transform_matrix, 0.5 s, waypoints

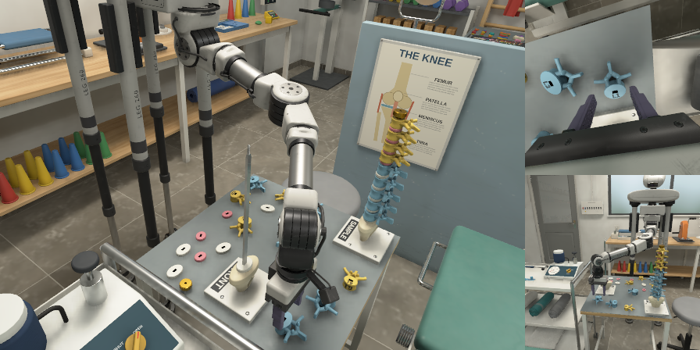R 793 -356 774, 0 1 -100, -2 -100 -1, 60. Base. Camera 977 -780 1407, -44 70 -56, 83 56 5
matrix: 1.000 -0.017 0.003 0.793 -0.017 -1.000 0.007 -0.356 0.003 -0.007 -1.000 0.774; gripper: 0.060
base: 0.000 0.000 0.000

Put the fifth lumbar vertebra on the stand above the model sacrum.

matrix: 1.000 -0.017 0.010 0.791 -0.017 -1.000 0.001 -0.360 0.010 -0.002 -1.000 0.740
